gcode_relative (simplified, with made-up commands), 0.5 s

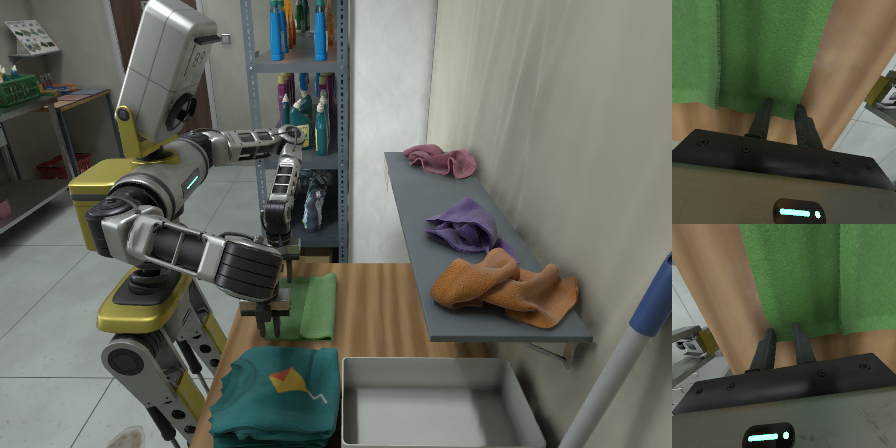R 275 -86 846, 0 13 -99, 100 0 0, 24. L 273 147 845, 0 0 -100, -100 0 0, 31. Base. Camera 462 -931 1559, -3 89 -45, 100 3 -1

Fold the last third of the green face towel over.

T1 G91 G1 X5.8 Y-0.1 Z0.1 A0.0 B-0.2 C0.0 S14.0
T2 G91 G1 X5.2 Y0.4 Z0.3 A0.1 B-0.2 C0.0 S13.4
